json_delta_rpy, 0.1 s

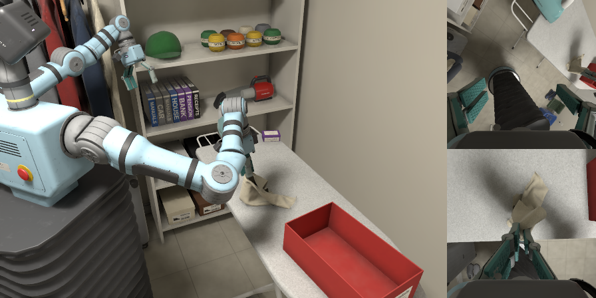R 352 -468 1010, 15 -13 -98, -74 -67 -2, 7. L 520 17 1175, -8 -34 -94, -12 -93 35, 120. Camera -481 -766 1624, 78 36 -52, 40 -92 -3

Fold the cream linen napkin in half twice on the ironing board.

{"right": {"position": {"x": -4.9, "y": 6.8, "z": -14.2}, "rotation": {"roll": -0.1, "pitch": 0.6, "yaw": 0.0}}}
